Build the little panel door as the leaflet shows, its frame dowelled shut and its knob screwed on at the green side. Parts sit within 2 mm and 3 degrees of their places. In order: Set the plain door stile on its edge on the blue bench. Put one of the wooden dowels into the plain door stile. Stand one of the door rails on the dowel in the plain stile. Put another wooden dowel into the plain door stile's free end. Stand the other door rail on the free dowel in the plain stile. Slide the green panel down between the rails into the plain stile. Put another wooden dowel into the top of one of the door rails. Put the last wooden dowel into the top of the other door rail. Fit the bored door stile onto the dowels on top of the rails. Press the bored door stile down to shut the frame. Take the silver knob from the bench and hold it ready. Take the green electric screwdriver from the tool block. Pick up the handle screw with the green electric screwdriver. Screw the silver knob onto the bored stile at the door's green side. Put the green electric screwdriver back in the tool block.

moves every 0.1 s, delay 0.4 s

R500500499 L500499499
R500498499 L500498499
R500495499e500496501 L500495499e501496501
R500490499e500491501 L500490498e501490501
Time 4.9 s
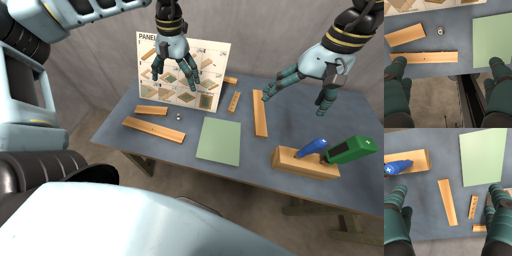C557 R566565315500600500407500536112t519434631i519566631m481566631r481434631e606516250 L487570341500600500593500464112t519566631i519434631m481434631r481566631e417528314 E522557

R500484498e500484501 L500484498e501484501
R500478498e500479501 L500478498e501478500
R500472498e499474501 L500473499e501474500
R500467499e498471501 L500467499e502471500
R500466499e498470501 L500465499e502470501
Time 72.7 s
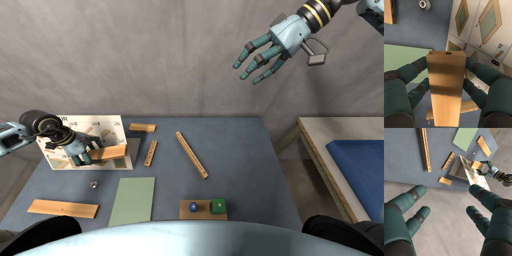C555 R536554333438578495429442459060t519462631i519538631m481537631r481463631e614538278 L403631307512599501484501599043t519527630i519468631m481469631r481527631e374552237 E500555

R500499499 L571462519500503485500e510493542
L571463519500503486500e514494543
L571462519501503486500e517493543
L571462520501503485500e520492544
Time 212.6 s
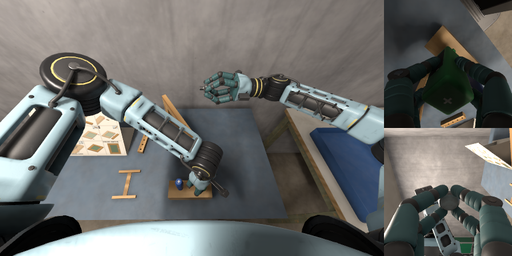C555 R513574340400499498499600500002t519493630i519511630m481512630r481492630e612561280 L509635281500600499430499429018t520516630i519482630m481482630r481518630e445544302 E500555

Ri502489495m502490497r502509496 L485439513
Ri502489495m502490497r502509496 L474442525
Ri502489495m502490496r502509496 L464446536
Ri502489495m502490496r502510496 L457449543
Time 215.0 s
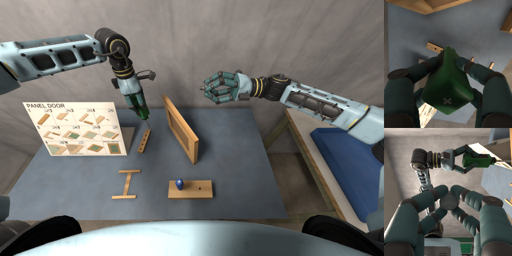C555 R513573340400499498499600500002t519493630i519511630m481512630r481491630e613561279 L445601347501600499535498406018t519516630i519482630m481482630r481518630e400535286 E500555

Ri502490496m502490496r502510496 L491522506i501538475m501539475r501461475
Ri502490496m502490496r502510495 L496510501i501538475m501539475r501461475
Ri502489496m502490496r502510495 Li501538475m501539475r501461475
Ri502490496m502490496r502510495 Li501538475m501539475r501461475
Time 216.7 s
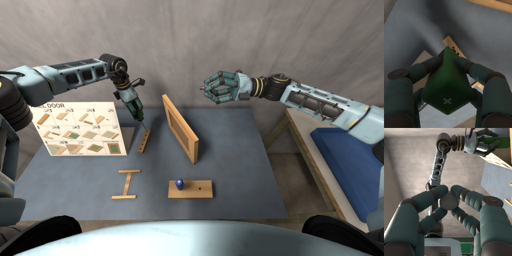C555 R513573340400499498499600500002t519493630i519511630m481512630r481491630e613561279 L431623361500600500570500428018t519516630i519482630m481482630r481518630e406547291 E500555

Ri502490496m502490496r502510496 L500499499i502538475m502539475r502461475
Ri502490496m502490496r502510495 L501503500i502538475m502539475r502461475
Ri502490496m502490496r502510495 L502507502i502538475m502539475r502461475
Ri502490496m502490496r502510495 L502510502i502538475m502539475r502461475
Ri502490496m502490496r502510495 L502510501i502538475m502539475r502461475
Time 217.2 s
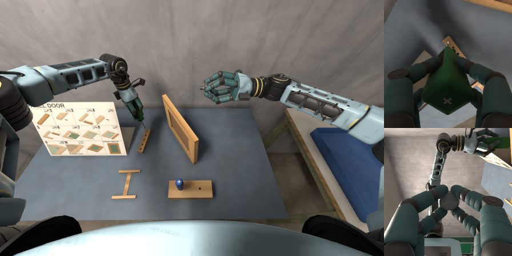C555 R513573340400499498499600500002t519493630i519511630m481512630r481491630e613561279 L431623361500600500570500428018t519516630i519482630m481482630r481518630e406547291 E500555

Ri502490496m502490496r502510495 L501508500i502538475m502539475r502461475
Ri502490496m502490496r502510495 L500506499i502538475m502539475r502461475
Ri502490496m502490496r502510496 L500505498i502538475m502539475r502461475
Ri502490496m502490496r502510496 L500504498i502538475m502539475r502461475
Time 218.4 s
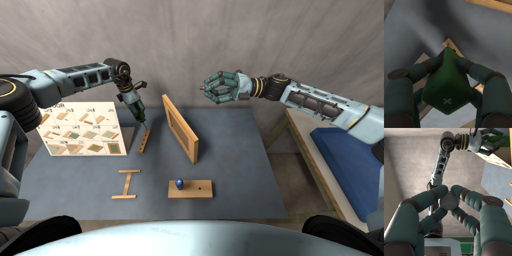C555 R513573340400499498499600500002t519493630i519512630m481512630r481492630e612561280 L431627363500600500570500428018t519516630i519482630m481482630r481518630e408549293 E500555

Ri502490496m502490496r502510495 L501481498i502538476m502539475r502461475
Ri502490496m502490496r502510495 L500488499i502538476m502539475r502461475
Ri502490496m502490496r502510496 Li502538476m502539475r502461475
Ri502490496m502490496r502510496 Lt499476489i502538476m502539475r502461475
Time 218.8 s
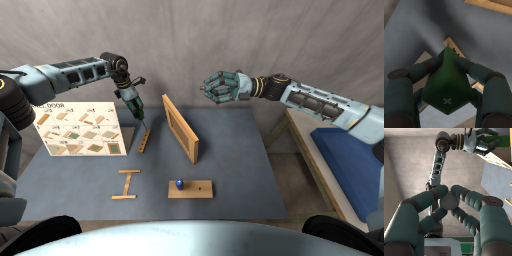C555 R513573340400499498499600500002t519493630i519512630m481512630r481492630e613561279 L431622363500600500570500428018t519516630i519482630m481482630r481518630e407547292 E500555

Ri502490495m502490495r502510495 Li502538476m502539475r502461475
Ri502490496m502490496r502510495 Li502538475m502539474r502461474
Ri502490496m502490496r502510495 Li502538475m502539474r502461474
Ri502490496m502490496r502510495 Li502538475m502539474r502461474
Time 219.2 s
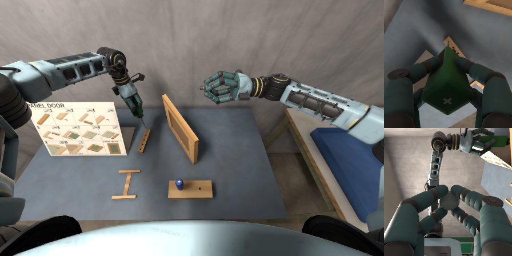C555 R513573340400499498499600500002t519493630i519512630m481512630r481492630e613561279 L431618363500600500570500428018t519516630i519482630m481482630r481518630e406545292 E500555

R502499498i502490496m502490496r502510495 L501496498i502538476m502539475r502461475
R514497494i502490496m502490496r502510495 L502485495i502538476m502539475r502461475
R528495490500499500500i502490496m502490496r502510495 L504469492i502538475m502539474r502461474
R547492484500498500500i502490496m502490496r502510496 L506450488499499498500i502538475m502539474r502461474e493477491
R561490479500497500500i502489495m502489495r502511495 L508436484499497494500i502538475m502539474r502461474e490474489
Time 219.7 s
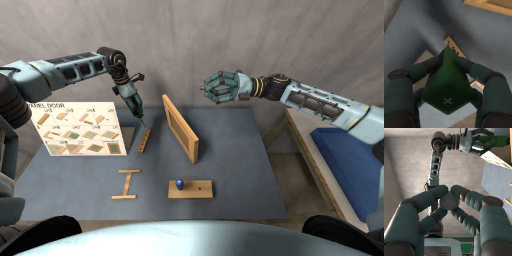C555 R513573340400499498499600500002t519493630i519511630m481512630r481492630e613561279 L431618363500600500570500428018t519517630i519482630m481482630r481518630e406545292 E500555

R569488476501496500500t499507497i502487494m502487494r502513494 L509428482497492485500i502538475m502539474r502461474e486477486
R571488476501496500500t499508496i502485493m502485493r502515492 L508425481495487476500i502538476m502539475r502461475e482484484
R562489479500496500500t499509496i502485493m502485493r502516492 L507427481492482465500i502538475m502539475r502461474e477493479
R550492483i502485493m502485493r502515492 L506431480490479456500i502538475m502539475r502461474e473502477
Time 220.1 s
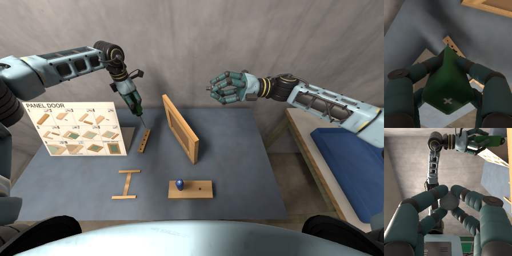C555 R520572338400499497499600500002t519493630i519511630m481512630r481492630e616560275 L432611361501600500570500428018t519517630i519483630m481482630r481518630e405542290 E500555

R532494488500497500500i502485493m502485493r502515492 L508440477487477449500i502538475m502539474r502461474e469512473
Ri502485493m502485493r502515492 L510449472484476446500i502538475m502539474r502461474e466520469
Ri502485493m502485493r502515492 L515462464481478445500i502538475m502539474r502461474e464527463
Rt499506497i502488494m502488495r502512494 L520473457478480445500i502538475m502539475r502461474e464531456
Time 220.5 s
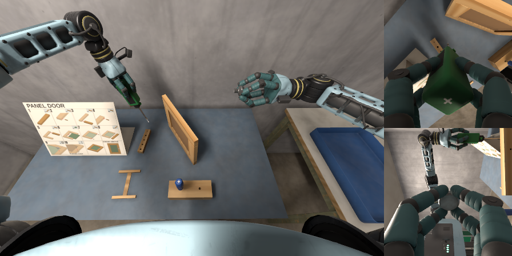C555 R541569332400500494500600500001t519493630i519511630m481511629r481492630e623557264 L435589356521598498576482437018t519517630i519483630m481482630r481518630e398535285 E500555

Rt499505498i502490496m502491496r502510496 L525485450476484445500i502538475m502539475r502461474
Ri502490496m502490496r502510496 L528493447475486447500i502538475m502539475r502461474
Ri502490496m502490496r502510495 L526498451477489453500i502538475m502539475r502461474
Ri502490496m502490496r502510495 L521500459480491462500i502538475m502539474r502461474
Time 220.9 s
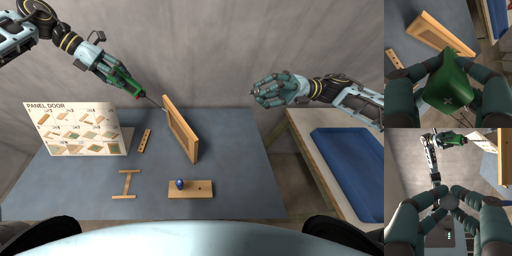C555 R549568329400500492500600500001t519493630i519511630m481511629r481492630e625555260 L441573349570572497565435461018t519517630i519482630m481482630r481518630e388540274 E500555

Ri502490496m502490496r502510495 L514500473487494475500i502538475m502539474r502461474
Ri502490496m502490496r502510495 L507500485492497486500i502538475m502539474r502461474
Ri502490496m502490496r502510495 Li502538475m502539475r502461474
Ri502490496m502490496r502510495 Li502538475m502539475r502461474
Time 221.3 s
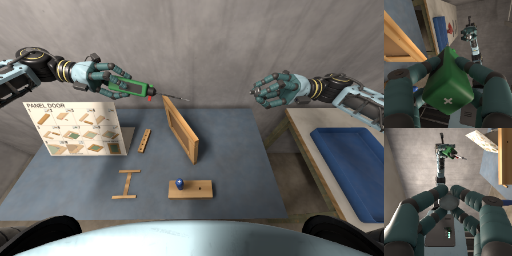C555 R549568329400500492500600500002t519493630i519511630m481512630r481491630e625555261 L450568334598522499522403488018t519517630i519482630m481482630r481518630e379550259 E500555

Ri502490496m502490497r502510496 L500499498500500499500i502538475m502539474r502461474
Ri502490496m502490497r502510496 Li502538475m502539474r502461474
Ri502490495m502490496r502510495 Li502538475m502539474r502461474
Ri502490496m502490496r502510495 Li502538475m502539474r502461474
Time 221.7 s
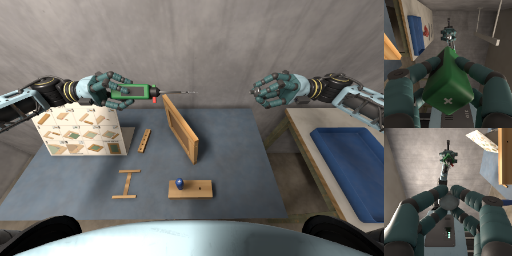C555 R549568330400500492500600500002t519493630i519511630m481512630r481491630e624556261 L454568328600501503501400500018t519517630i519482630m481482630r481518630e377553254 E500555

Ri502490496m502490496r502510495 Li502538475m502539474r502461474
Ri502490496m502490496r502510495 Li502538475m502539474r502461474 B500499503
Ri502490496m502490496r502510495 Li502538475m502539474r502461474 B501495513
Ri502490496m502490496r502510495 Li502538475m502539474r502461474 B502490528
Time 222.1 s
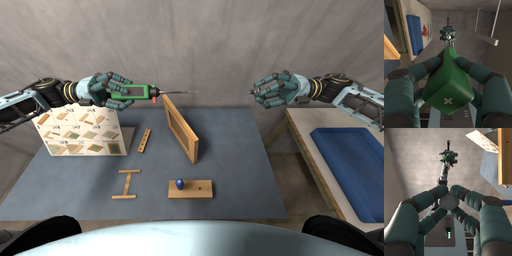C555 R549568330400500492500600500002t519493630i519511630m481512630r481491630e624556261 L454568327600500503500400500018t519517630i519482630m481482630r481518630e377553253 E500555

Ri502490496m502490496r502510496 Li502538475m502539474r502461474 B502484543
Ri502490496m502490496r502510496 Li503538475m503539475r502461474 B503480555
Ri502490496m502490496r502510496 Li503538475m503539475r503461474 B504476565
Ri502490496m502490496r502511495 Li503538475m503539475r503461474 B505474572
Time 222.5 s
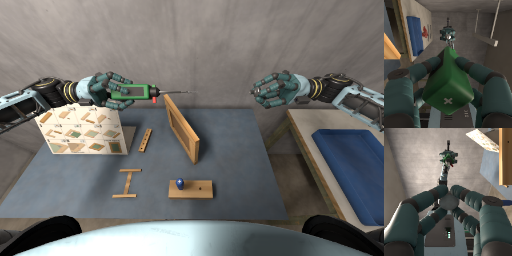C555 R549568330400500492500600500002t519493630i519511630m481512630r481491630e625556260 L454568327600500503500400500018t519517630i519482630m481482630r481518630e377553255 E500555

Ri502490496m502490496r502511495 Li503538475m503539475r503461474 B505473576
Ri502490496m502490496r502511495 Li503538475m503539475r503461474 B505473576
Ri502490496m502490496r502511495 L500499499i503538475m503539475r503461474 B505474572
Ri502490496m502490496r502510495 Lt498476489i503538475m503539475r503461474 B504476566
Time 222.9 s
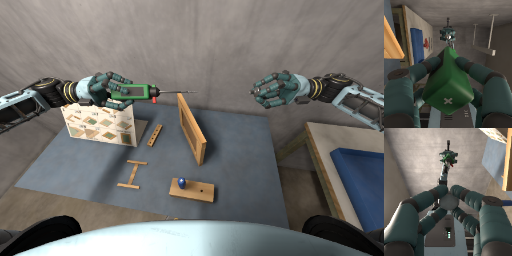C555 R549568330400500492500600500002t519493630i519511630m481511630r481491630e624556258 L454568327600500503500400500018t519517630i519482630m481482630r481518630e376553257 E500555

Ri502490496m502490496r502510495 Li503538475m503539475r503461474 B504480557
Ri502490496m502490496r502510495 Li503538475m503539475r503461474 B503484546
Ri502490496m502490496r502510495 Li503538475m503539474r503461474 B502489532
Ri502490496m502490496r502510495 Li503538475m503539474r503461474 B500494517
